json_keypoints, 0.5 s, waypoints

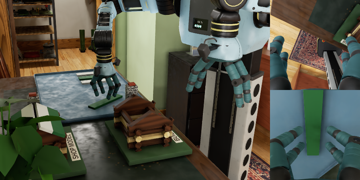R 345 -318 47, -1 2 -100, -13 99 2, 43, tips 19 -29 131, 19 30 131, -19 29 131, -19 -30 131. L 507 263 255, 0 0 -100, 0 -100 0, 112, tips 19 66 131, 19 -66 131, -19 -66 131, -19 66 131. Base. Camera 1165 617 527, -68 -64 -35, -69 72 1
{"right": {"points": [345.9, -320.8, 167.2, 348.8, -349.5, 46.6, 340.6, -287.4, 47.9], "thumb": [18.6, -29.4, 131.2], "index": [18.6, 29.5, 131.2], "middle": [-18.6, 29.5, 130.9], "ring": [-18.6, -29.5, 131.1]}, "left": {"points": [507.3, 262.7, 374.9, 507.0, 196.7, 255.0, 507.0, 328.4, 254.9], "thumb": [18.6, 66.1, 131.0], "index": [18.6, -66.1, 131.0], "middle": [-18.6, -66.1, 131.0], "ring": [-18.6, 66.1, 131.0]}, "base": [0.0, 0.0, 0.000]}

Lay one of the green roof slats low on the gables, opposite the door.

{"right": {"points": [339.7, -322.2, 138.2, 342.6, -354.2, 18.4, 336.2, -291.4, 18.1], "index": [18.6, 29.5, 131.1], "middle": [-18.6, 29.6, 130.9], "ring": [-18.6, -29.5, 131.0]}, "left": {"points": [507.8, 262.8, 374.5, 507.5, 196.9, 254.5, 507.5, 328.6, 254.5]}}
